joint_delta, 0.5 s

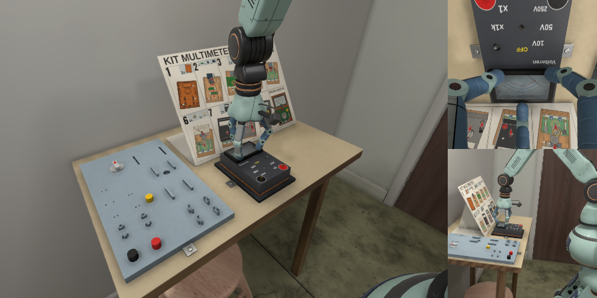R joints 6 35 106 1 33 -74, 471 -52 55, 0 0 -100, 39 92 0, 57, tips 0 -35 147, 35 21 148, -30 18 147. Torso joints 290. Camera 33 255 399, 73 -40 -55, -49 -87 -1

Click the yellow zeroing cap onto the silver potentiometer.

R499487502496508505494t500501499i495497499m501499499
